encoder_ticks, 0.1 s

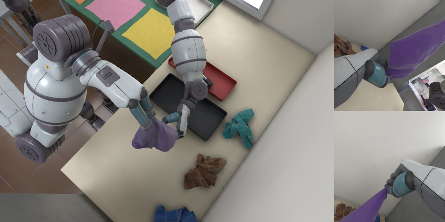R joints 50 13 -31 131 -7 -106 33, 639 -62 520, 52 -5 -85, 85 -8 52, 0, tips 19 51 153, 31 62 155, 6 62 155. L joints 50 38 -72 78 -18 45 153, 606 -15 155, -50 -86 -8, -86 51 0, 0, tips 21 -51 152, 31 -67 154, 6 -62 154. Torso joints 569. Base. Camera 784 -165 1047, -21 27 -94, 78 63 0
2619,2192,1699,3538,1970,844,2425,0,19,51,153,31,62,155,6,62,155,2617,2476,1225,2931,1841,2561,3790,0,21,-51,152,31,-67,154,6,-62,154,569,0,0,2048

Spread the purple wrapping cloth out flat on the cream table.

2619,2192,1699,3538,1970,844,2425,0,23,69,147,29,49,149,6,57,152,2617,2476,1225,2931,1841,2561,3790,0,23,-65,147,30,-57,151,6,-59,152,569,0,0,2048
